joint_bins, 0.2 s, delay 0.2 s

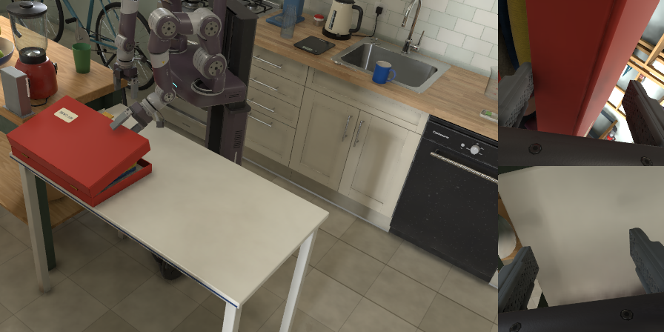R joints -18 10 39 122 0 9 -7, 297 -113 937, 0 0 -100, -43 90 0, 92. L joints 1 11 62 117 0 -63 -75, 416 199 946, 79 2 -61, 58 28 76, 89. Torso joints 765. Base. Camera 905 1857 2048, -45 -68 -58, -87 47 12

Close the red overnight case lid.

128 128 128 128 128 128 128 250 127 136 131 121 128 126 129 240 128 128 128 128
